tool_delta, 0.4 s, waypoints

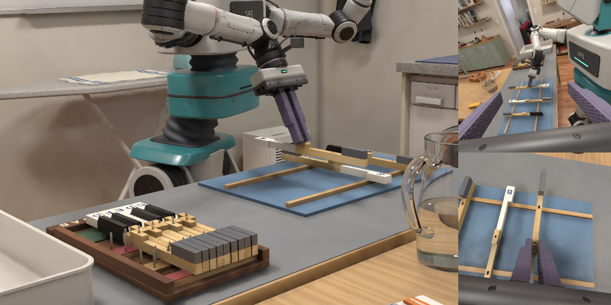R 152 316 1558, 31 88 -37, -76 0 -65, 11. L 359 -42 2007, -52 38 -76, -79 13 60, 128. Base. Camera 423, -1 22 98, 100 3 0

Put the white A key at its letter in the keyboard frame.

R562634518500500500489 L501500501500500500500 B500500500
